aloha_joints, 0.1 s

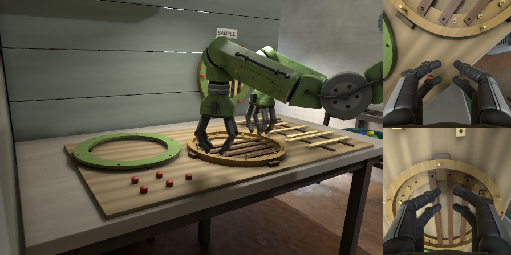R joints 18 -25 81 58 119 150 -24, 447 -315 76, 0 0 -100, -58 82 0, 22, tips 18 -19 147, 18 19 146, -18 19 146, -18 -20 147. L joints -24 51 -1 61 123 144 132, 612 -39 91, 0 0 -100, -97 25 0, 24, tips 18 20 147, 18 -20 146, -18 -19 146, -18 20 146. Torso joints 671. Base. Camera 636 739 350, 6 -97 -25, -100 -7 3
[-0.418, 0.884, -0.017, 1.070, 2.150, 2.510, 2.312, 0.19, 0.018, 0.020, 0.147, 0.018, -0.020, 0.146, -0.018, -0.019, 0.146, -0.018, 0.020, 0.146, 0.310, -0.437, 1.405, 1.016, 2.069, 2.611, -0.426, 0.18, 0.018, -0.019, 0.147, 0.018, 0.019, 0.146, -0.018, 0.019, 0.146, -0.018, -0.020, 0.147, 0.671, 0.000, 0.000, 0.000]

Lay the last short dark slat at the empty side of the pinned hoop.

[-0.418, 0.885, -0.018, 1.068, 2.150, 2.509, 2.313, 0.19, 0.018, 0.020, 0.147, 0.018, -0.019, 0.146, -0.018, -0.019, 0.146, -0.018, 0.020, 0.146, 0.452, -0.428, 1.419, 0.981, 2.085, 2.582, -0.548, 0.18, 0.018, -0.020, 0.147, 0.018, 0.019, 0.146, -0.018, 0.019, 0.147, -0.018, -0.020, 0.147, 0.671, 0.000, 0.000, 0.000]
